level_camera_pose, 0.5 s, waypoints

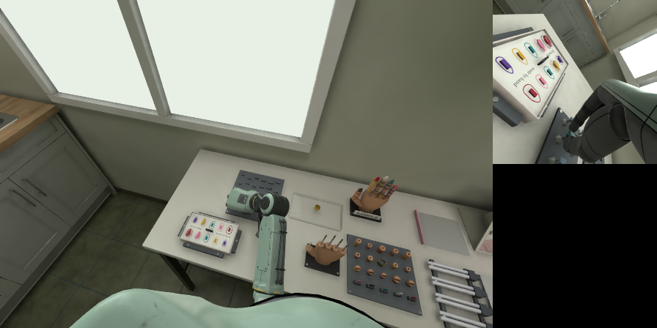R -24 797 468, 5 92 39, -93 -9 35, 2, tips 19 41 149, 21 71 150, 8 53 85, -13 49 76. Base. Head 41 49. Camera 847, 0 75 66, 100 0 0
R494699367505592539407491535002t500500500i500500500m500500500r500500500 B500500500 E500500

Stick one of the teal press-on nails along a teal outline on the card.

R484695361500598521407492536000t500501499i500498499 E499500
